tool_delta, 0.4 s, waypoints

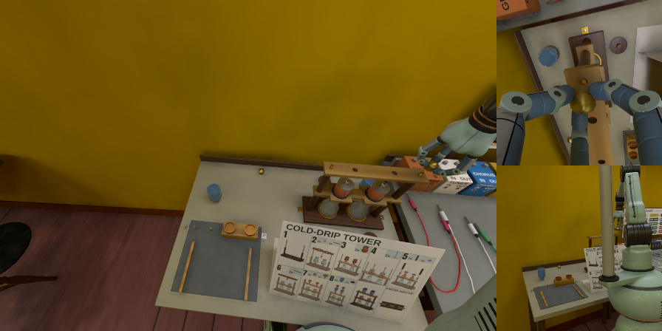R 505 435 344, 2 100 6, -74 6 -67, 17, tips 0 -13 145, 17 10 146, -15 9 145. Base. Head 6 52. Camera 1516, 0 79 61, 100 0 0

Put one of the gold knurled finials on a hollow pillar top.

R500500513501501500504t502526484i462479466m533483475
